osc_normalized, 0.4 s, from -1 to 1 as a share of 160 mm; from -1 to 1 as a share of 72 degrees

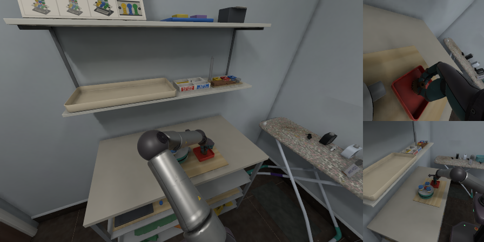R 570 -249 53, 0 0 -100, 46 -89 0, 11, tips 15 33 124, 24 60 126, 6 59 125, -10 43 56, -22 42 51. Base. Camera 26 123 740, 77 -29 -57, -35 -94 0

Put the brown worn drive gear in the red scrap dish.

[-0.002, -0.001, -0.041, 0.000, 0.000, 0.000, 1.00, -0.014, -0.128, 0.044, 0.013, 0.080, 0.025, 0.002, 0.063, 0.025, 0.000, 0.000, 0.000, 0.000, 0.000, 0.000, 0.000, 0.000, 0.000]
